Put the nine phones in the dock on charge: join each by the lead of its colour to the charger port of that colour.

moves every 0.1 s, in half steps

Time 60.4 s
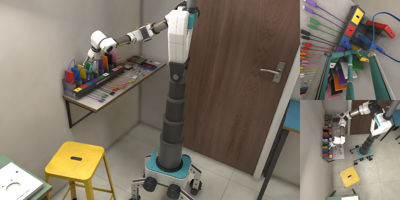C531 R403692654467590529423456547000t500499699i505504701m495504701e496634691

R500502498
hold
hold
hold
hold
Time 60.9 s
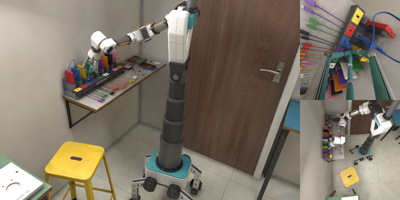C531 R403693654466590529424456547000t500499699i505504701m495504701e496634691

R506498498498488494500
R510496498496476488500
R514494498495458478500
R518494498495444472500e501462534
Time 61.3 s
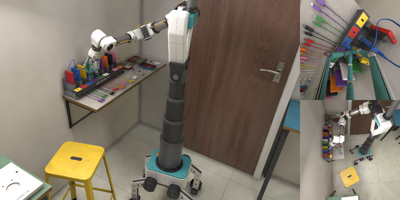C531 R404693653470593522414464535000t500499699i505504701m495504701e497632694

R518494498499434470500e497456534
R514496496503426472500e493456528
R510496496511422476500e492460520
R506498496514418482500e492464516
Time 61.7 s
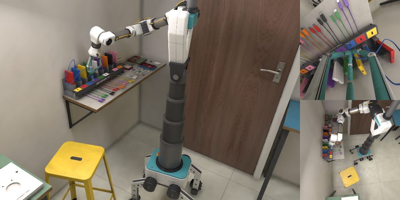C531 R407693653477596514403478494000t500499699i505504701m495504701e496625698

R502496498518418486500
R502498498518418488500
R502498498518418488500
R500498498518418488500
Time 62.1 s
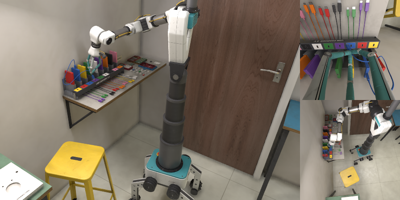C531 R407693653478597513416488448000t500499699i505504701m495504701e495620700

R502498498518418490500
R500498500514418494500e502466520
R498500506502420504500
R494504512486422512500
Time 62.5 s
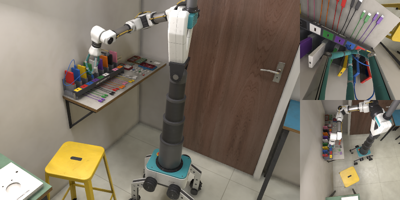C531 R406693653475596507449493414000t500499699i505504701m495504701e495615704

R492508520468428519500
R487510522457436525500
R485510522457446525500
R486510518461456523500
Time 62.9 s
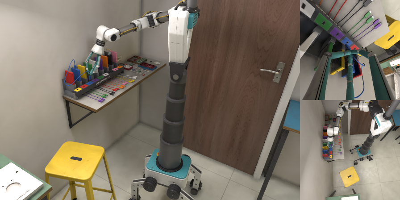C531 R404695655466590475485468406000t500499699i505504701m495504701e508615714

R490516512474470517500
R492520506484482512500
R498518500
hold
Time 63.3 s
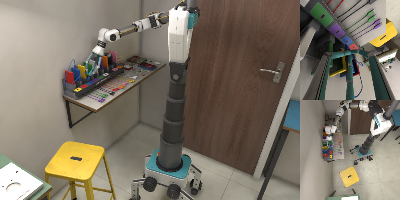C531 R402698655463585462497459409000t500499699i505504701m495504701e512617716

hold
hold
R502498498
hold
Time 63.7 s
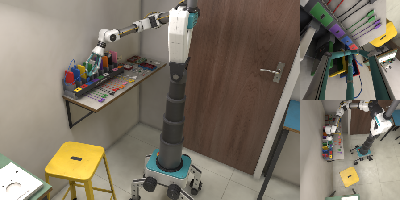C531 R402698655463585462497459409000t500499699i505504701m495504701e512617716

R504496494506504500500
R510492488514512500500
R516486480528524503500
R523482473542538503500
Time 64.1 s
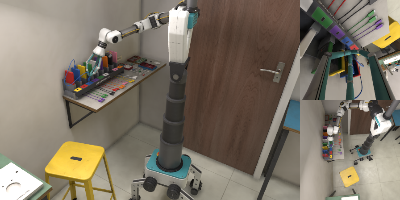C531 R404698655461588474490468406000t500499699i505504701m495504701e512618716

R525478465550548505500
R523474461556556507500
R519474464546566509500
R515476470526574513500
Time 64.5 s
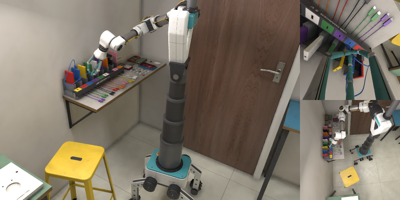C531 R407694651456589514459494409000t500499699i505504701m495504701e504622708

R510484482502578516500e469540445
R506490492484578518500e493540464
R504496498472578519500e509542476
R502498498465576521500
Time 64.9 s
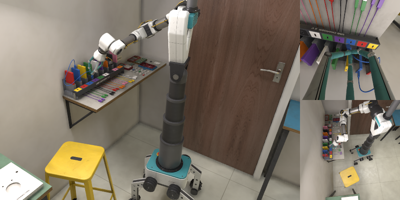C531 R408693651457586526428484433000t500499699i505504701m495504701e500629700

R502500498463576523500
R500498498461574523500
R496502502459572523500
R490504508459572523500e524540485
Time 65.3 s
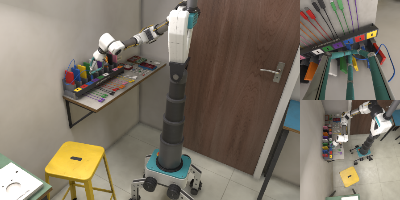C531 R407693651456586525410460481000t500499699i505504701m495504701e504638696

R484510512461566521500
R480510512464556519500
R482516510472542515500
R486522506482526512500
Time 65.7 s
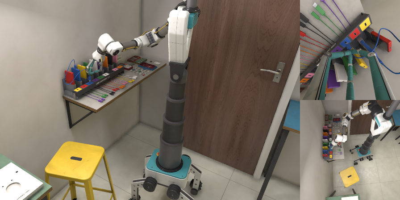C531 R404696653455587522415451518000t500499699i505504701m495504701e508644693

R494524502490514508500
R498514500496506504500
hold
hold
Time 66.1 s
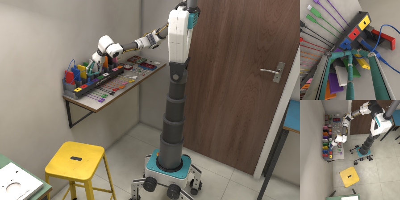C531 R403698654454586521417450523000t500499699i505504701m495504701e509646692

hold
R504492496502490492500
R506486494502480482500
R510476492505466470500
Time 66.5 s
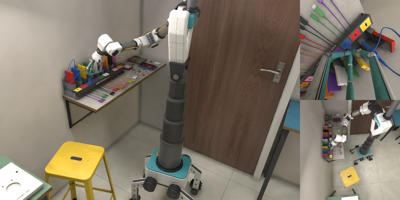C531 R404698653457589519413454517000t500499699i505504701m495504701e508644693

R514472492507456460500
R514470490511444456500
R512474490513436458500
R510482492517428468500
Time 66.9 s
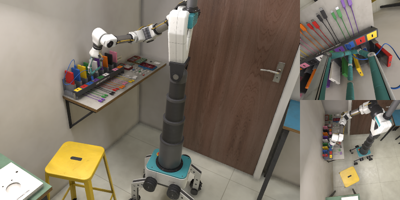C531 R407694652474596514404476484000t500499699i505504701m495504701e501636694

R506488496519424476500e474450517
R504494498518420484500
R502494498518420486500
R502498498518420488500
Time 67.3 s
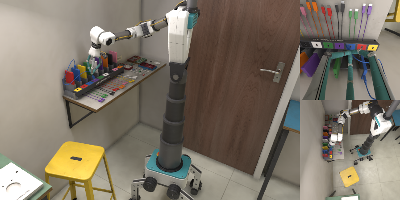C531 R408693652478597513420490441000t500499699i505504701m495504701e497629697

R502496496518420488500
R502498498516420490500
R500498500512418494500
R496502506500422502500
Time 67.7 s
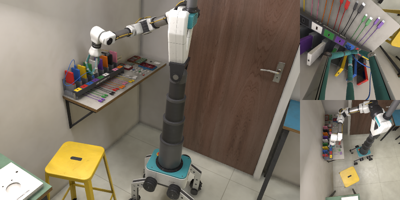C531 R408693652478597512450499413000t500499699i505504701m495504701e496624700

R494504512484424512500
R490508518468432519500e572490570
R487510524457438523500
R485508522455448523500
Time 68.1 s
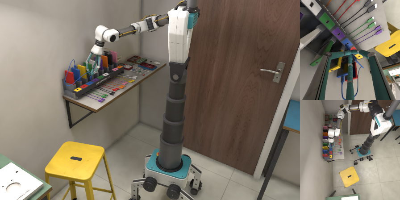C531 R406695653469594487490483402000t500499699i505504701m495504701e506622710

R486510518462458519500
R490516512474472515500
R492520506484482510500
R498518500
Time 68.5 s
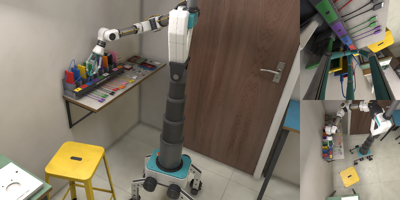C531 R403697654466587464512466407000t500499699i505504701m495504701e513623714

R500510498
hold
hold
hold
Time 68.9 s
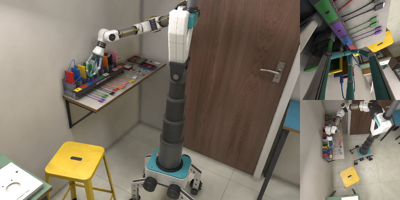C531 R403699654466586462513465407000t500499699i505504701m495504701e513623714

hold
hold
hold
R506492492508508502500
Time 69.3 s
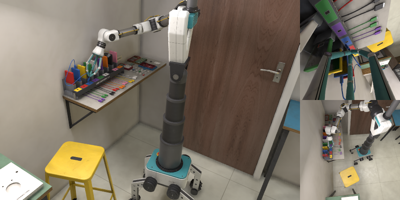C531 R403699654465586463513465407000t500499699i505504701m495504701e513623714

R510488488518518502500
R517484478532530503500
R519480472542542505500
R521476468550550507500
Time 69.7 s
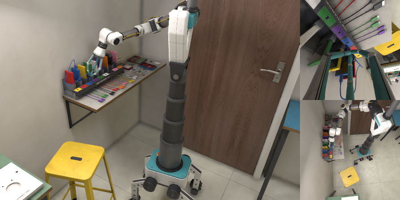C531 R405697653460590486496483402000t500499699i505504701m495504701e512625712

R519474468552556509500
R517476472542564511500
R513478476524572513500
R508486486502576514500
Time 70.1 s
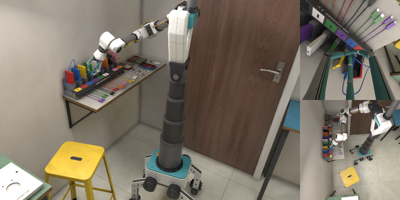C531 R408693651457588521461502408000t500499699i505504701m495504701e504631702

R504492494484574518500
R504496498472572519500
R502498498465572521500e517540478
R502498500465572521500
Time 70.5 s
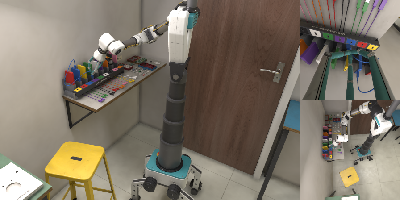C531 R408693651457587525427483434000t500499699i505504701m495504701e504638696

R500498498465572521500
R500500498463570521500
R496500502461568521500
R490504508459564521500
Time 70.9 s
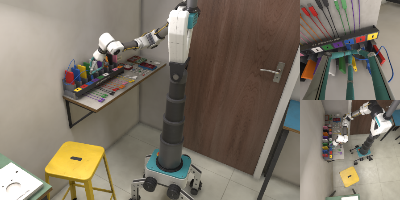C531 R407693652457587524411463474000t500499699i505504701m495504701e507645691

R484508512457560523500
R482510512459552521500
R484512512466542517500e530524497
R488518510476528513500
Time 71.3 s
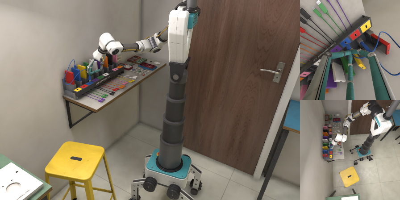C531 R404695653453587518413451510000t500499699i505504701m495504701e512651688

R492524506486516508500
R496520500494508504500
hold
hold
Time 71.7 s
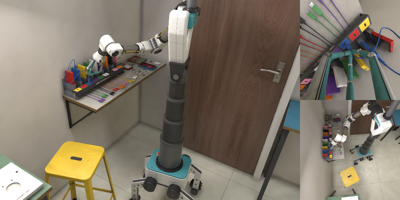C531 R403698654452586516415450517000t500499699i505504701m495504701e514653688

hold
hold
R506492496502490492500
R510484494504480482500
R512476492509468470500
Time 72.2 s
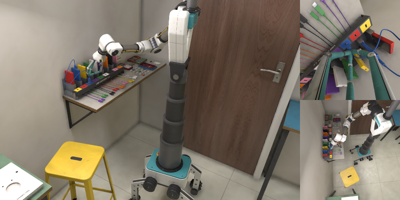C531 R404698654455588515413453512000t500499699i505504701m495504701e513652688

R516472488513458460500
R516472486517446456500
R516472486519438458500
R512480490521430466500
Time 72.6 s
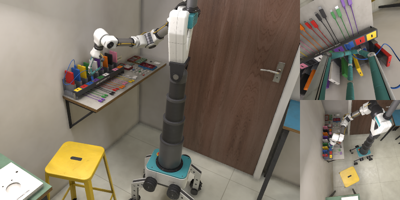C531 R407695652470594513405471488000t500499699i505504701m495504701e504644690

R506486494521426476500
R504494496520422484500
R502496498518420488500
R502498498518420488500
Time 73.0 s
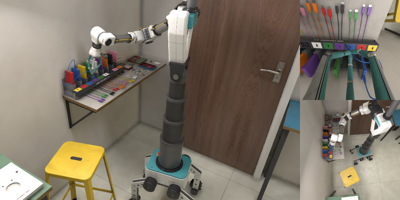C531 R409693651477597513420489441000t500499699i505504701m495504701e500637693

R502498498518420488500
R500498498516420490500e491460528
R500498500512420494500
R496500506500422502500
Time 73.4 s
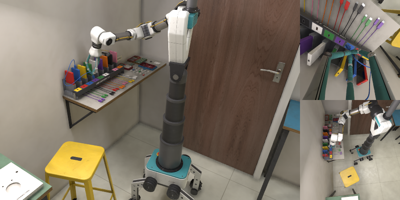C531 R408693651477597512455500411000t500499699i505504701m495504701e498630697

R494504512484424510500
R492508518468430517500
R487510522457438523500
R485508522457448523500
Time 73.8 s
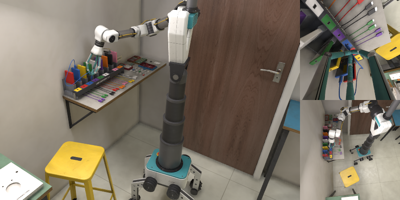C531 R406695653470594487496485401000t500499699i505504701m495504701e508628707

R486510518462458519500
R490516512474472513500
R494522506484484510500
R498518500
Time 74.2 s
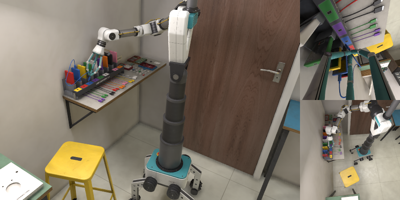C531 R404697654466587464517468407000t500499699i505504701m495504701e515629711

hold
hold
hold
hold
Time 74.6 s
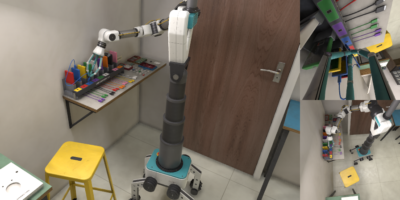C531 R404699654465586463518467407000t500499699i505504701m495504701e515630711

hold
hold
hold
R506496490504510496500
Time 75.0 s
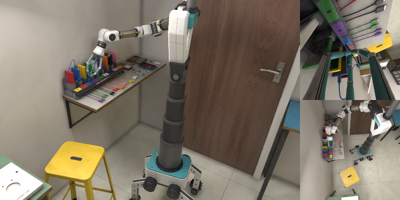C531 R404699654465586463518468407000t500499699i505504701m495504701e515630711

R514494480506524492500
R523490469510542488500
R529488461514556484500
R533488455516568482500
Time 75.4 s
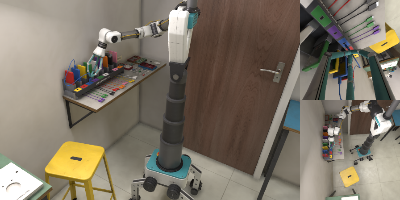C531 R406698652465589472502471404000t500499699i505504701m495504701e514632709

R535488451518574480500
R535490447516578480500
R537492447514580482500
R541498445508582484500
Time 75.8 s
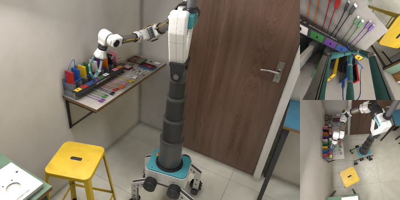C531 R413697644470595498454483413000t500499699i505504701m495504701e507637700

R545506441504584488500
R549514439498584492500
R551520437494584498500
R555526437488582504500e519560440
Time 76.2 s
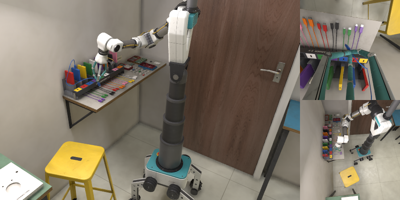C531 R421699635477597511418487445000t500499699i505504701m495504701e504645688

R556530435486582510500e533562445
R557532437484580512500
R557534437484580512500
R556536435482580512500
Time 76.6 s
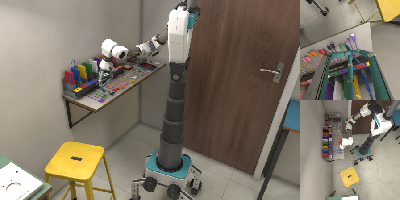C531 R430705625477597513403479489000t500499699i505504701m495504701e510656677

R556540435482580514500
R555552437484580514500
R553566441486574512500
R539582455490554508500e555542451
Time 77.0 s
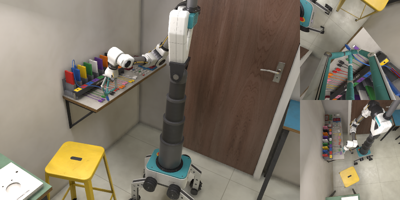C531 R439713615477596514411473536000t500499699i505504701m495504701e520667664

R521590472494532506500e541526475
R504584490e526514495
R498568500498506502500e516506500
R494552502
